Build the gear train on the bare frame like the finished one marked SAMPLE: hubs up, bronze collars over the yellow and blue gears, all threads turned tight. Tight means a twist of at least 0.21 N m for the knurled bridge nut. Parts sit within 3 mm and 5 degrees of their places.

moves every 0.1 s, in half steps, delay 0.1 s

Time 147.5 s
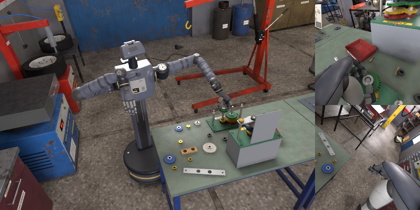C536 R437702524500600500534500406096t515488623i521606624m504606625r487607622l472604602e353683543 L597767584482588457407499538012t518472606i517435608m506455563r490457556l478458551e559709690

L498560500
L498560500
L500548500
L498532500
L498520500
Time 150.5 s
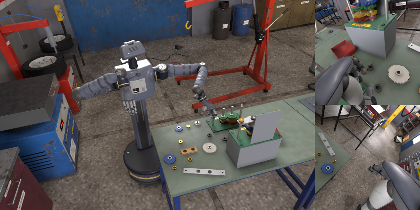C536 R437702524500600500534500406096t515488623i521606624m504606625r487607622l472604602e353683543 L560765556487594468407500538021t517478606i517428607m506456574r490459566l478461559e567719659

L411528432513500493500e483522373
L412530434515500493500e474522375
L412528434515502495500
L412532434513502495500
L412534436513500493500
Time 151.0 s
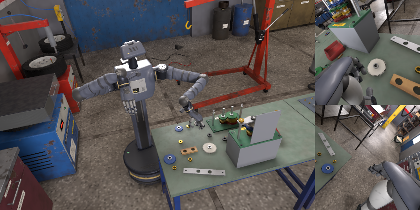C536 R437702524500600500534500406096t515488623i521606624m504606625r487607622l472604602e353683543 L536772538492598481408500538021t517478606i517428607m506456574r490459566l478461559e561725625

L412534436513500493500e432514391
L414536435511500494500
L414536435509500496500
L414540437511500496500
L416542437509500496500
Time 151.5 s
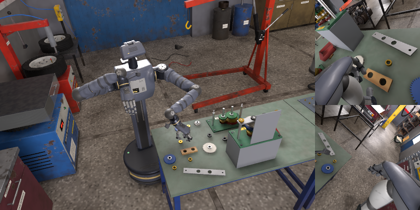C536 R437702524500600500534500406096t515488623i521606624m504606625r487607622l472604602e353683543 L513782521497600492408500538021t517478606i517428607m506456574r490459566l478461559e542731597

L417546439507500497500e402514436
L424546444506500497500
L434542452504500497500
L455538468
L479528484
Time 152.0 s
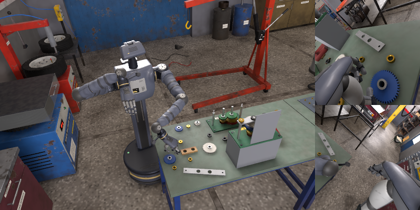C536 R437702524500600500534500406096t515488623i521606624m504606625r487607622l472604602e353683543 L492794505500600500407500538021t517478606i517428607m506456574r490459566l478461559e516736580

L495516495
L500504498
hold
hold
L500506500
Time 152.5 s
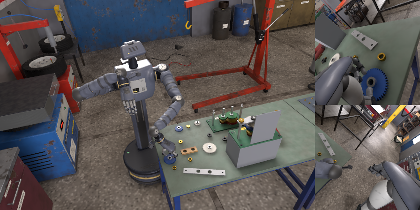C536 R438702524500600500534500406096t515488623i521606624m504606625r487607622l472604602e353683543 L489798503500600500408500538021t517478606i517428607m506456574r490459566l478461559e511737579

L502514500
L502522500500502500500
L500524500
L500520502
L500512500
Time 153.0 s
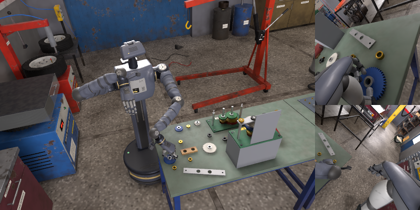C536 R437702524500600500534500406096t515488623i521606624m504606625r487607622l472604602e353683543 L489802503500600500408500539021t517478606i517428607m506456574r490459566l478461559e510739579

L500506500
hold
Li500500501
hold
Lt500496500i500503501
Lt500488500i501511501
Li501511501
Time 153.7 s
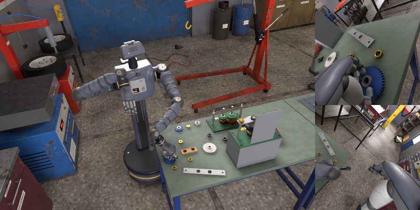C536 R437702524500600500534500406096t515488623i521606624m504606625r487607622l472604602e353683543 L489804503500600500408500539020t517478606i517429607m506456574r490459566l478461559e510740579

Lt501494500
Lt501495496i501506496m500500499r500500499l501500499
Lt502485492i503514491m500500497r500500497l501500497
Lt503478488i505520486
Li504519488m500500497r500500497
